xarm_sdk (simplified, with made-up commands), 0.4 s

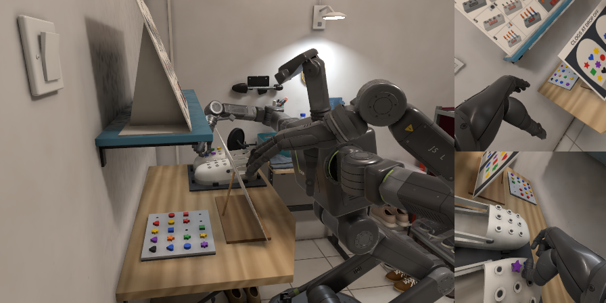R 405 -404 88, 5 6 -100, 59 80 7, 12, tips 17 28 103, 17 67 108, 6 43 74, -10 40 66, -21 39 59. L 351 363 280, 24 -14 -96, -83 48 -28, 96, tips 15 12 123, 21 -106 124, 4 -106 125, -13 -107 122, -28 -104 102. Base. Camera 568 913 514, -19 -94 -29, -98 20 -1
right.set_servo_cartesian([404.8, -404.4, 87.5, 175.7, 0.4, 143.7])
right.set_gripper_position(108)
right.move_thumb(16.9, 28.2, 102.7)
right.move_index(17.1, 67.4, 107.9)
right.move_middle(6.5, 43.4, 73.8)
right.move_ring(-9.6, 40.1, 65.8)
right.move_little(-21.4, 38.8, 59.5)
left.set_servo_cartesian([350.8, 363.1, 280.0, -163.7, 0.2, -120.0])
left.set_gripper_position(850)
left.move_thumb(15.0, 12.0, 123.1)
left.move_index(21.1, -105.7, 124.2)
left.move_middle(4.0, -106.2, 125.3)
left.move_ring(-12.6, -106.9, 121.5)
left.move_little(-28.2, -104.4, 102.2)
base.move(0.0, 0.0, 0.0)

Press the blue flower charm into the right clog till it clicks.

right.set_servo_cartesian([405.1, -403.0, 67.8, 175.8, 0.1, 143.9])
right.set_gripper_position(137)
right.move_thumb(16.9, 25.3, 108.4)
right.move_middle(6.5, 43.5, 73.9)
right.move_ring(-9.6, 40.3, 65.5)
right.move_little(-21.2, 38.8, 59.2)
left.set_servo_cartesian([351.4, 363.6, 279.4, -163.8, 0.2, -119.9])
base.move(-0.1, 0.0, 0.0)
